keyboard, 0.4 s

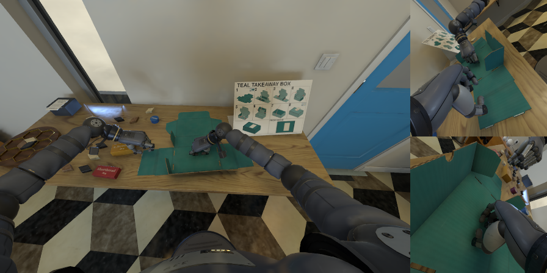R -28 620 409, -3 99 14, -99 -2 -10, 6, tips 16 32 102, 18 63 103, 6 43 73, -10 41 65, -22 39 59. L -275 536 369, 21 98 2, -97 21 -10, 17, tips 17 -23 107, 17 -67 108, 6 -43 74, -10 -40 66, -22 -39 60. Base. Head -6 49. Camera 615, 0 75 66, 100 0 0

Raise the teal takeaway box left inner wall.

R> z6 L> a43 f59 e1 j2 x4 thumb 0 -3 0 index 0 1 0 middle 0 -1 0 ring 0 0 -1 little 1 0 0
